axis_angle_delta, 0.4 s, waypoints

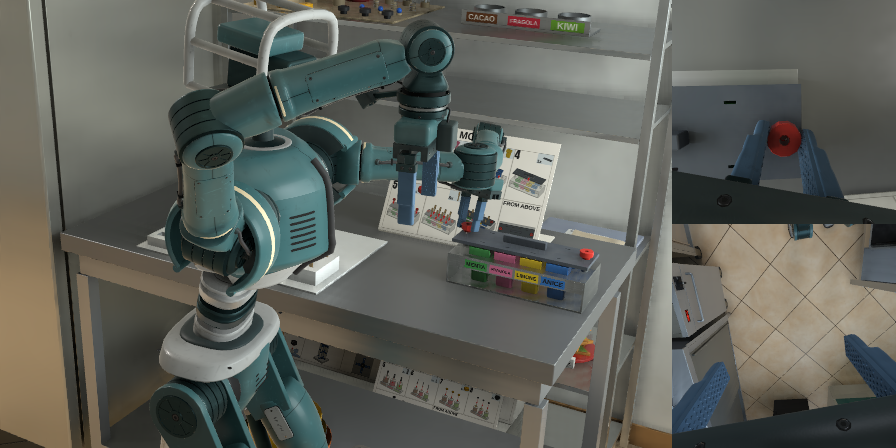R 387 -294 492, 0 0 -100, 0 100 0, 110. L 293 581 126, -10 -23 -97, -91 40 0, 29. Base. Camera 680 -1477 930, -30 88 -36, 94 33 2

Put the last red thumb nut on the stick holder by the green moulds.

right position: 0.0 0.0 0.0
left position: 0.0 0.0 0.0; rotation: -0.47 -0.88 0.03 0.4; gripper: 4.4
base: 0.0 0.0 0.0
